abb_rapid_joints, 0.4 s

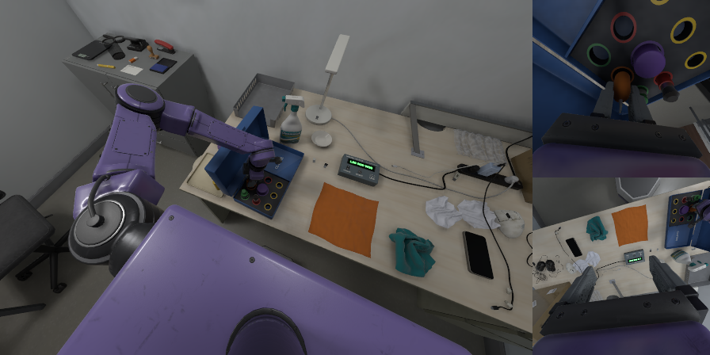R joints 155 42 61 81 66 155 150, 428 -264 628, 0 0 -100, 0 100 0, 94. L joints 91 46 55 110 55 87 -15, 394 234 73, -14 22 -97, -83 -55 0, 29. Torso joints 804. Base. Head 25 62. Camera 109 27 751, 43 20 -88, 42 -91 0
T_ROB_R: MoveAbsJ [155.2,42.3,61.3,81.2,66.4,155.4,150.2], vmax, fine, tool0;
T_ROB_R: g_MoveTo 94.0;
T_ROB_L: MoveAbsJ [90.9,46.0,55.5,110.2,55.2,86.6,-15.2], vmax, fine, tool0;
T_ROB_L: g_MoveTo 28.7;
Set_torso [804.2];
Set_base [0.0,0.0,0.0];
Set_head [24.9,62.0];

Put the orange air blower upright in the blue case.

T_ROB_L: MoveAbsJ [89.0,45.0,55.3,108.5,54.8,85.1,-14.5], vmax, fine, tool0;
T_ROB_L: g_MoveTo 25.8;
